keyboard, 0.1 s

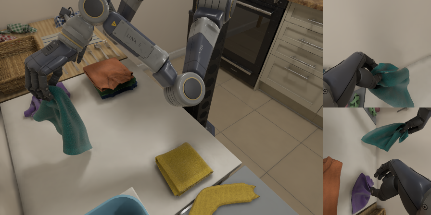R -320 433 705, -47 88 -4, 2 -3 -100, 30, tips 15 24 124, 21 69 126, 4 69 125, -13 70 122, -28 72 109. L -296 350 405, -23 95 -19, 72 30 62, 2, tips 17 -41 122, 21 -59 126, 2 -57 126, -13 -51 122, -27 -51 109. Base. Camera 1415, 0 71 70, 100 0 0

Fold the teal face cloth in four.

R> d7 s3 q1 j1 L> d4 r11 w1 x2
